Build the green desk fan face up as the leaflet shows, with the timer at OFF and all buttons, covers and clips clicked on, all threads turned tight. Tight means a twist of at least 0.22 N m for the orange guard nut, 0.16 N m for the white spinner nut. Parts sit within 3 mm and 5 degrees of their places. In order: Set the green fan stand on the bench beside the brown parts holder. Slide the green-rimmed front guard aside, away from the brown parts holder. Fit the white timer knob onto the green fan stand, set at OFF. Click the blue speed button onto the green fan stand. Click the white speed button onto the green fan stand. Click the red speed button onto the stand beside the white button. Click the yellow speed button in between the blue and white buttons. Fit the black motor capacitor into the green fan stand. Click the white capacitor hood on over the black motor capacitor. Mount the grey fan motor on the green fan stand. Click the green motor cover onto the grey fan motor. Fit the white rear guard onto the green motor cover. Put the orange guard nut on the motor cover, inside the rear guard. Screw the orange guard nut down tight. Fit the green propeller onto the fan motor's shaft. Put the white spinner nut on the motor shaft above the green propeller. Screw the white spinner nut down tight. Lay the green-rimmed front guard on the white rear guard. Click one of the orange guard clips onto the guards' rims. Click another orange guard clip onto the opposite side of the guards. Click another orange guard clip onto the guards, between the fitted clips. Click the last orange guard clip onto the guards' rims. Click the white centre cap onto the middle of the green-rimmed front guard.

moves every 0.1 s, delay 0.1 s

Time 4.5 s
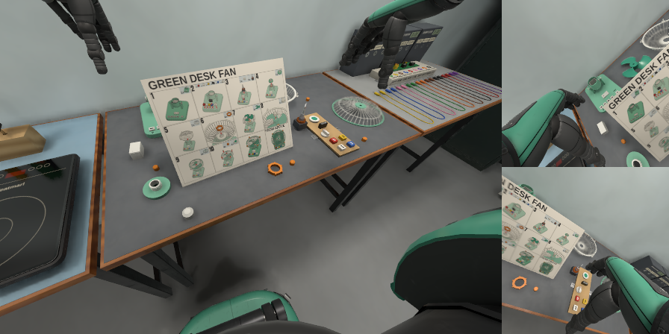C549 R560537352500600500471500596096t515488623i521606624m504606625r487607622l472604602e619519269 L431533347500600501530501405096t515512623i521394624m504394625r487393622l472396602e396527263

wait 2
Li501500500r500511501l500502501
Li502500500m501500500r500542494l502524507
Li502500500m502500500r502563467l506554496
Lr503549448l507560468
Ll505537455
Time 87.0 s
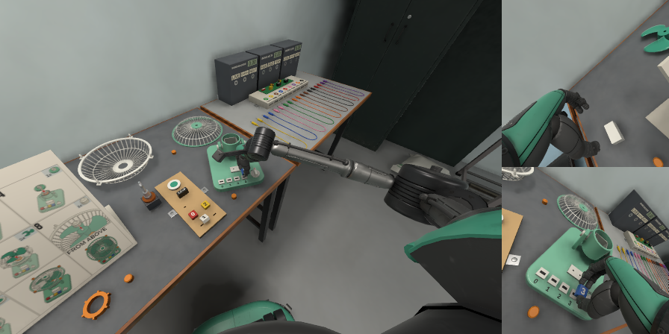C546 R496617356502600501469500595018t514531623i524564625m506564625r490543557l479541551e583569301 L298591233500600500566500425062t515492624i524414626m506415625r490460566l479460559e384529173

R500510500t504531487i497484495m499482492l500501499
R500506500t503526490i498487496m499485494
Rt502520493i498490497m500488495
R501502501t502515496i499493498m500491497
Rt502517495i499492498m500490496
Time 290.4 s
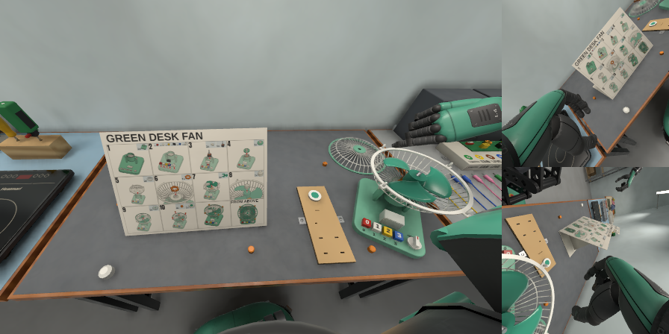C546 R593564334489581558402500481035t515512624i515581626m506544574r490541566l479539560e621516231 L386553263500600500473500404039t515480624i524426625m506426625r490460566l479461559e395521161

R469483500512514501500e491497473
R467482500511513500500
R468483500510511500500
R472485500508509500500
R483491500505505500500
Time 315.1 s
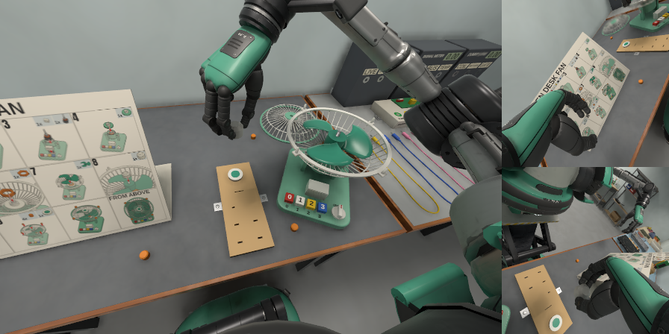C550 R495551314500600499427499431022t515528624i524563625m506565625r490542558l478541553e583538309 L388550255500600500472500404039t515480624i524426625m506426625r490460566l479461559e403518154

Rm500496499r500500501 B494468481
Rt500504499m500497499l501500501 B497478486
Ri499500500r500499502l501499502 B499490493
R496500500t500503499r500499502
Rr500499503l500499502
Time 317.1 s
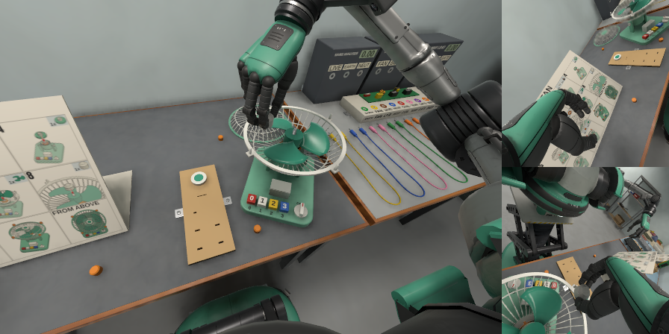C550 R511550323500600499437499422023t515527624i524564625m506565626r490542559l479541553e587539306 L388550255500600500472500404039t515480624i524426625m506426625r490460566l479461559e401518153

R539513520500489499500m500498499e515491492
R529519515500492499500t500503499i500499500r500499502l501500502e512495493
R515517508e508497495
R505511503t499502499r500500502l500500501e504498497
R500505500e502498499
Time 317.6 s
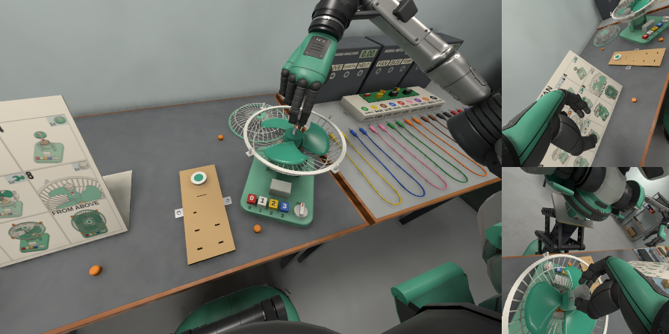C550 R529556331500600500451500413023t516527625i524564625m506565626r490540562l479540557e594536302 L388550255500600500472500404039t515480624i524426625m506426625r490460566l479461559e401518153

Rt500504499m500497499
Rt500508498i499498499m500496498r500500499l500500499
Rt501510498i499497499m500494498r500500497l500500498
Rt501511498i499496499
Rt501514497i500495499m500492498r500500497l501501498
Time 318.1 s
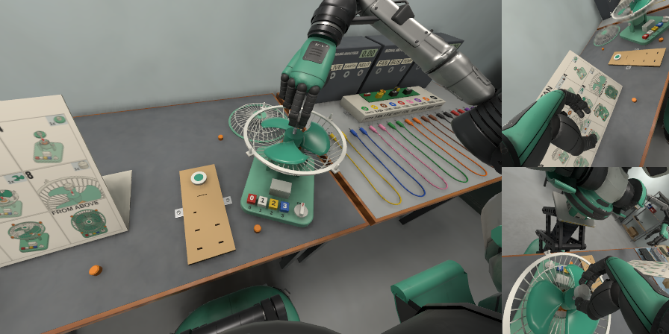C550 R529557332500600500451500413022t515527624i523564625m506565625r490541562l478540556e594535302 L388550254500600500472500404039t515480624i524426625m506426625r490460566l479461559e401518153

Rr499500497l501501498
Rt500509498i500497499m500493498l501501498
Rt500506499m499494498r500501497l500500498
Rt500505499i499499500m499495498r500501498l500501498
Rt500504499m500496498r500501500l500500499
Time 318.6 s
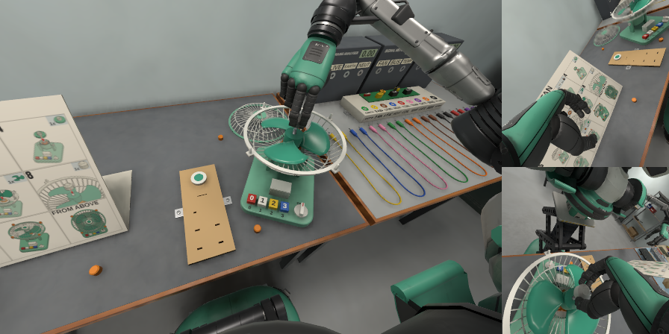C550 R529557332500600500451500413021t515528624i524563625m507565626r490541558l479541553e594535302 L388550254500600500472500404039t515480624i524426625m506426625r490460566l479461559e401518153

Rt500503499i499500500m500497499r500500502l500499502
R500502501501499501500r500500503
R500506503501499502500t500503499i500500499m500498499r500499503l501499503
R500509504501500502500i501500500r500499503l501499503
R500510502t500504499m500497499
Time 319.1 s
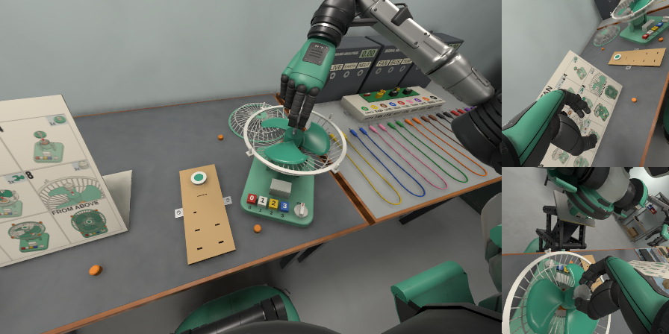C550 R529559332499600501451500413023t515526624i523564625m506565625r490541561l479540555e595536302 L388550255500600500472500404039t515480624i524426625m506426625r490460566l479461559e401518153

R500511500t500508499i500498500m500495499l500500501
R500511500t501514497i499494499m500492498r500501499l500501499
R500507500m500492497r500500497l500501498
Rt500510498i499496499m500493497r500500497l501501498
Rt500507498i500499499m499495498r500500497l500501498
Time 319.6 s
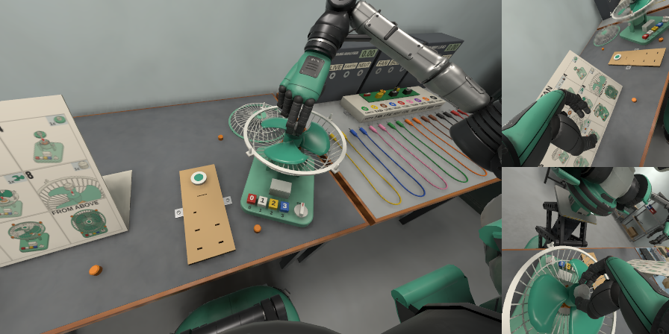C550 R529564333498600501451500413021t516528624i524563625m507565626r490541561l479540555e595538301 L388550255500600500472500404039t515480624i524426625m506426625r490460566l479461559e401518153

Rt500506498l500501498
R500500500500502500500t500504499i500501500m500497499r499501499l500500499
R500500499500519500500t500503499r500501501l500499501
R500499499500541500500t500504499r500500502
R500499499500554500500t500505499i500499500l501499502
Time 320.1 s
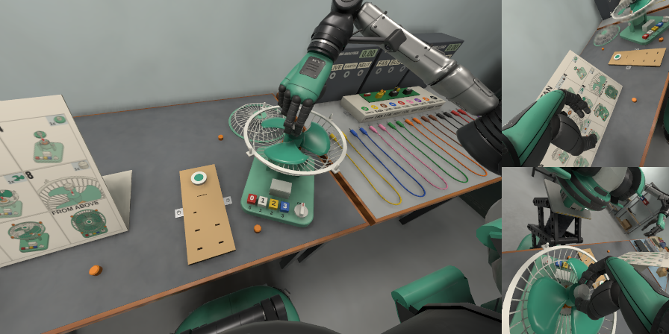C550 R529564332499600502429501429023t515527624i524564625m507565626r490542559l478540554e601537297 L388550254500600500472500404039t515480624i524426625m506426625r490460566l479461559e401517153

R500499499500557501500t501508498i500497499m499495498l501500501
R499499499500558501500t502509498m499494498r500501499l500501499
R499500499500559501500r500501498l500501498
R499500500500558501500t502510498i499497499m500493497r500501497
R499499500501555500500t502511498m500492497l500501498
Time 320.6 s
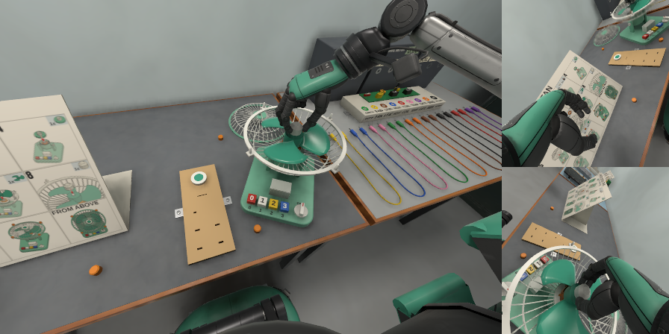C550 R528564332501600502401500515021t515528624i524563625m506566626r490542558l478541553e614534281 L388550255500600500472500404039t515480624i524426625m506426625r490460566l479461559e401518153

R499499500501539501500t501510498i499496499r499501498
R499499500501519501500t501509498i499497499
Rt501507499i500498500m500494498l500500499
R500499500t501505499i500499500m500495498l501500500
R500499500500500500500t501503499r500499501l501499501
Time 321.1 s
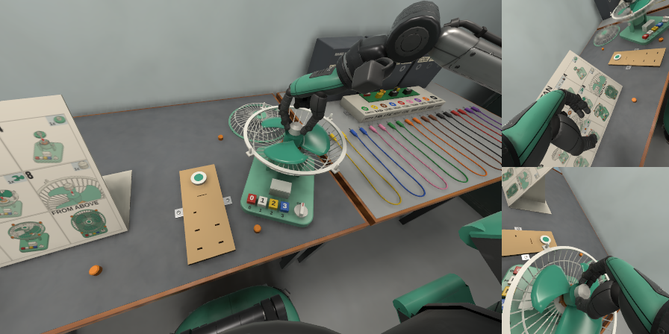C550 R528564332501600502418500557022t515528624i524564625m506566626r489543556l478542551e618531275 L388550254500600500472500404039t515480624i524426625m506426625r490460566l479461559e401518153

R500500500500514500500i499500500m500496499r500499503l501499502
R500500500500534500500t501503500r500499504l501499503
R500500500500548500500r500499504l500499503e492501515
R499500501500552500500t501506499i500498499m500495498r500499502
R499499501500552500500t501504499
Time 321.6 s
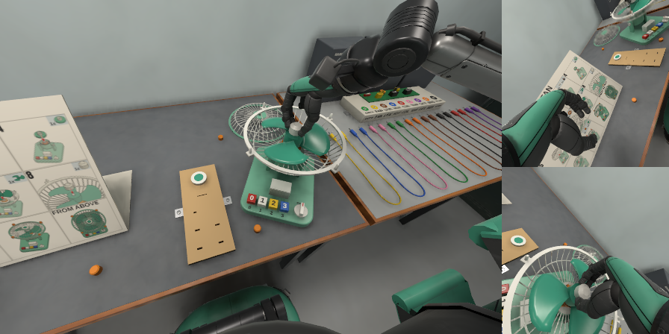C550 R528564333502600501463500593022t515527625i523564625m506566626r490541561l478540555e615532280 L388550255500600500472500404039t515480624i524426625m506426625r490460566l479461559e401518154

R500500501500552500500i501499500m500496499
R500499501500545500500t500503499l501500500
R500499500500536499500t500503499i500500501r500500501e470502531
R500499500499530499500t500502500l501500501e475494524
R500499499499526499500m499497499e479481518
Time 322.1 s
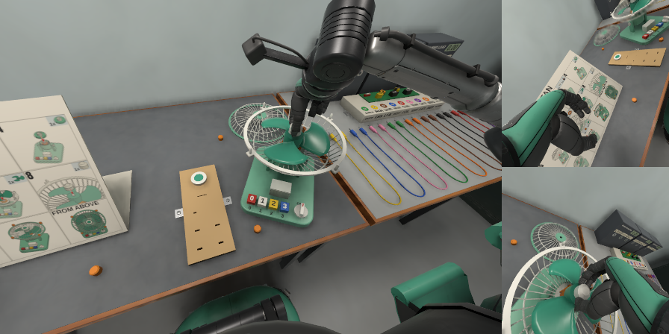C550 R528564333501600500535500594023t515527624i524564626m507566626r490541562l479540556e601534297 L388550255500600500472500404039t515480624i524426625m506426625r490460566l479461559e401518153

R500500499500517499500r500500501l500500501e488481510
Ri500500499r500500502l500500501
Rm500497499
Rl501500501
Rt500501499m500498499
R500499500499500500500t500501500m500499500l500500499
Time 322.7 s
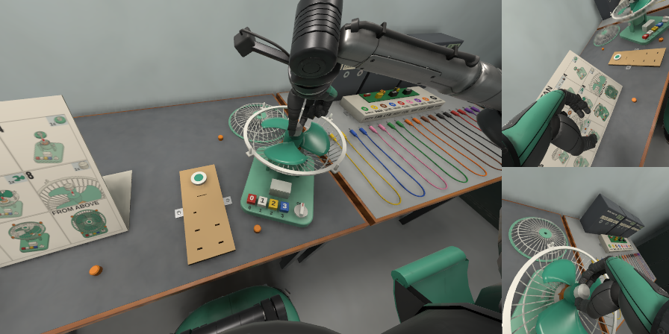C550 R528564333502600500549499587023t515527625i524565625m506566626r490541564l479540557e597529300 L388550255500600500472500404039t515480624i524426625m506426625r490460566l479461559e401518153

R500499499499497500500t500499500m500501500r500500499l500500499
R500499499500479500500t500499500i500501500m500501500
R500500498500459501500t500498500i500502500m500502500
R501500498500447501500t500497500i500503500m500503500
R502499498500445501500t500494500i500506500m500506499r500500501l500500501
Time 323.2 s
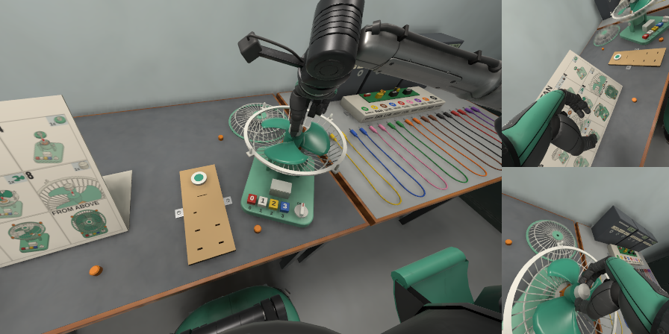C550 R528564333502600499522501597026t515525625i524566625m506568626r490541563l478540557e604530294 L388550255500600500472500404039t515480624i524426625m506426625r490460566l479461559e401518153

R502499499501444501500i500508500m500506499r500500502l500500502
R501499499501444501500i500505500m500503499
R501499500500445501500t500499500
R502499501500445502500i500499500r500499501l501500501
R502499501500445502500
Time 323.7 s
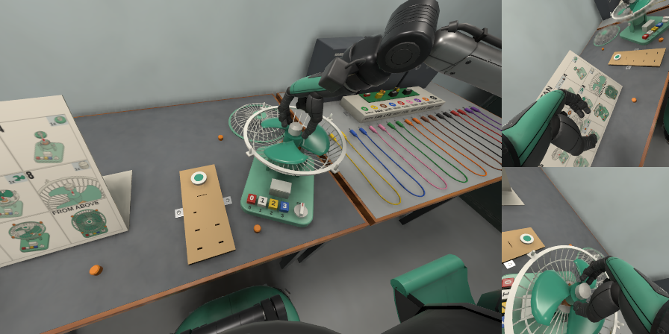C550 R528564332503600500431502572039t515520625i524574625m506574625r490541565l478540558e617530276 L388550255500600500472500404039t515480624i524426625m506426625r490460566l479461559e401518154

R501499501500445502500e491501517
R501499502499445501500
R501499502500445500500t500504500i500498500m500498500
R500501501500445500500t500506500i500495500m500495500e473502537
R500500501500445500500t500506500
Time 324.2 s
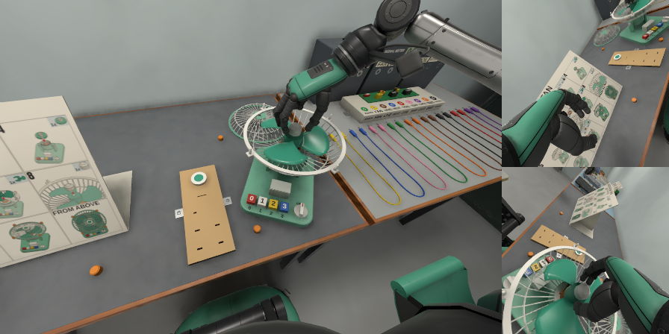C550 R529564333500600501404500473035t515522625i524572625m506573625r490540566l479539559e609532289 L388550255500600500472500404039t515480624i524426625m506426625r490460566l479461559e401518154

R500500502500445499500t500505500i500495500m500496500
R500500501499449499500i500496500m500496500
R500500500499467499500t501514496i499494498m500494498r500500499
R500500500500491499500t503531488i498486495m499486494r500500497l500500498
R501500500501520499500t504538482i498483494m499483492e514496488
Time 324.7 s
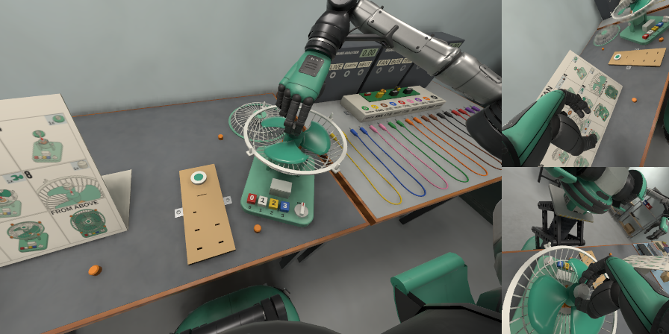C551 R529563333499600499449499414023t516528624i524565625m506567625r490540566l479539559e596532301 L388549254500600500472500404039t515480624i524426625m506426625r490460566l479461559e401517153

R501499499500542500500t503533485i498485495r500500497l501500497
R501499498500553500500t503531486m500484493r500500497
R501499498500555500500t502527489i498487496m500487495l501501498
R500498499500555500500t501521492i498490497m500489496r500500497l500500498
R499499499500556500500t500516495i498493499m500492498l500500498
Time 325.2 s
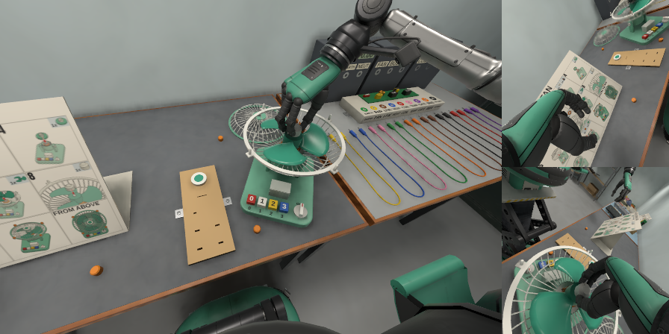C550 R529565333501600500407500464019t516531624i524564624m506567624r490540561l479540555e608532289 L388550255500600500472500404039t515480624i524426625m506426625r490460566l479461559e401518154

R499499499501556500500t500511497i499496499m501494498r500501497l500500498
R500499499501555500500t500507498i499497499m501496499l500501498
R500499499501555500500t500505498i500498499m500497499r500501498l500501498
R499499499500555500500t500505499r500501499
R499499500500555500500t501509498i499496499m500494498r500502499l500501499
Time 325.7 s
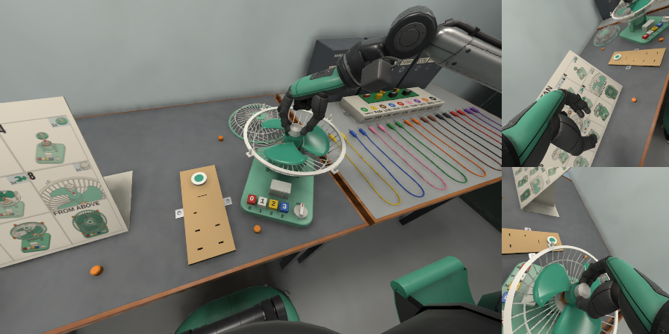C550 R528565332501600500424501565022t515529624i524565625m506568625r490541557l478541552e618530275 L388550255500600500472500404039t515480624i524426625m506426625r490460566l479461559e401518154

R499499500500555500500t502517495i499493498m500490497
R499499500501555500500t503523492i498490497m500487496r499501500e478498536
R498499500501555500500t503522493m499488496r499501500
R499499501500555499500t503520494
R499499500499552499500t502514495i499493498m500491497e457494544
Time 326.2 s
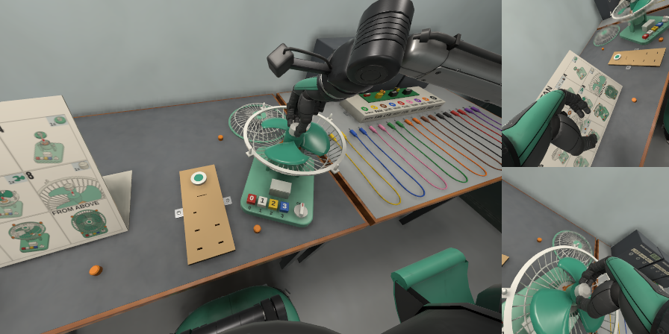C550 R528564332499600500512500599020t515531624i524564624m506567625r490543557l478542551e606530292 L388550255500600500472500404039t515480624i524426625m506426625r490460566l479461559e401518153

R499498499500534499500t500505498i500498499m501497499
R500498499500511498500t499500500i500501500m501501500r500499500e491489508
R501499499499481499500t500499500m500502500
R501499498499458500500t500499500i500502500m500502500
R502500498500447500500t500498500i500502500m500502500
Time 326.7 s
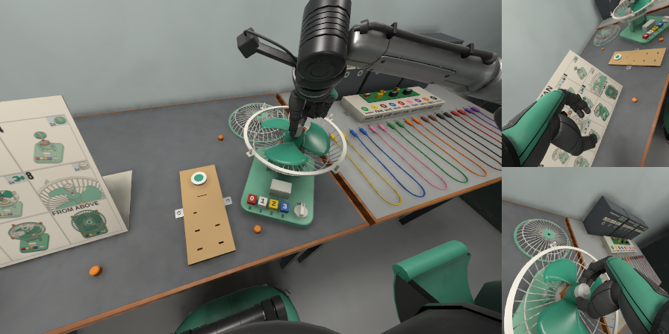C550 R528564333500600500540500592024t515528624i524566625m507569625r490542557l478542551e602527296 L388550255500600500472500404039t515480624i524426625m506426625r490460566l479461559e401518153

R502499499500445500500t500493500i500505500m500505500r500500501l500499501
R502500500500444500500t500493500i500506500r500500503l500500503
R501500500501444500500i500506500r500499503l501498505
R501499500501444501500i500502500m500499500r500498507l500499503
R502499501500444501500m500499500l501498504
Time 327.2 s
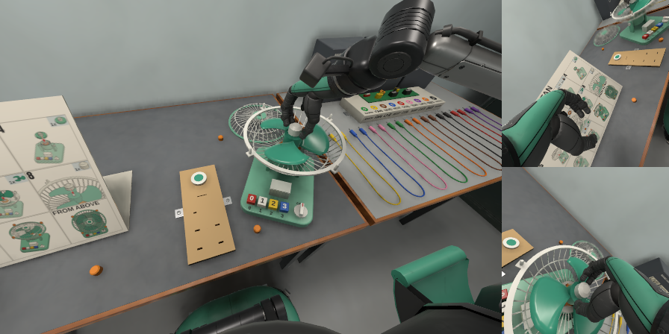C550 R528564332501600500439501579038t515521624i524575625m507574625r490541560l478540555e618530275 L388550255500600500472500404039t515480624i524426625m506426625r490460566l479461559e401518154

R502499502500445501500r500499505
R501500502500445501500r500500502l501499503
R500500501500445501500e485498527
R500500501500444501500
R500499501500444500500
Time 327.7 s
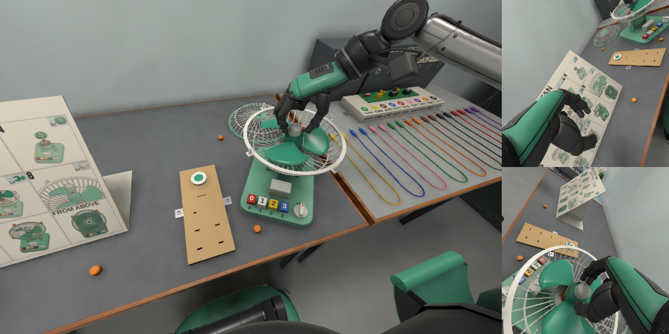C550 R529564332501600500400501503038t515521624i524574625m507573625r490540566l479539559e614530281 L388550255500600500472500404039t515480624i524426625m506426625r490460566l479461559e401518153

R500500501500445500500t500502500i500499500m500498500
R500500501500445500500t501505499
R500501501500449500500t502520495i499491498m499491497r500501498l500501499
R499500501500467499500t500500501i500500501m500499500r500501500l500500501
R500500500500487499500t501511498i499495500m500494499r500500499l500500499
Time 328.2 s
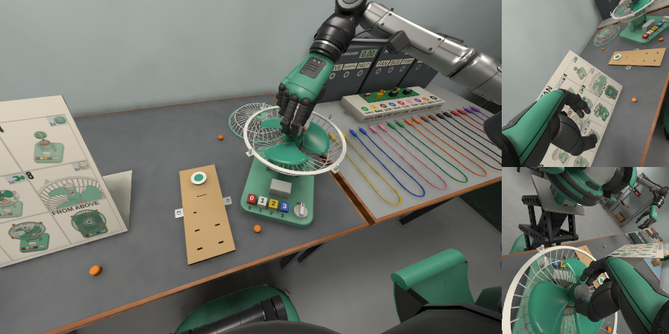C550 R529564333499600500441499419027t516528623i524571624m506569624r490540565l479539559e599531299 L388550255500600500472500404039t515480624i524426625m506426625r490460566l479461559e401518153

Rt498492501i500502501m500503501r500500501l500500501
Rt499492501i500501500
R500500500t499490501r500500501
Rt500497500
Rt500501500
